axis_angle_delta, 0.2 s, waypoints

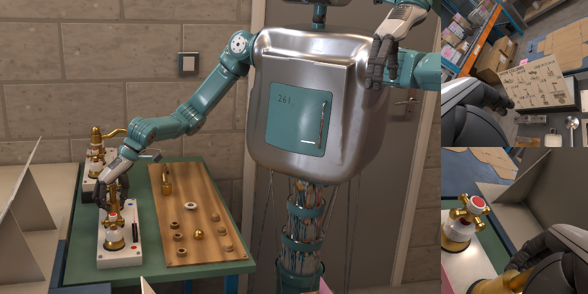R 524 -344 91, 0 0 -100, 96 -29 0, 30, tips 13 23 124, 22 68 125, 4 69 125. L 402 318 530, 0 0 -100, -100 0 0, 96, tips 15 12 123, 21 -106 124, 4 -106 125. Base. Camera 1289 598 696, -75 -56 -34, -61 79 3

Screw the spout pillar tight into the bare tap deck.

right position: 0.0 -0.1 0.2; rotation: 0.00 0.00 -1.00 1.5; gripper: 1.5; thumb: 1.1 2.9 -1.0; index: -0.1 -2.0 -0.7; middle: 0.0 -0.9 -0.3
left position: -0.1 0.0 0.0
base: 0.0 0.0 0.0
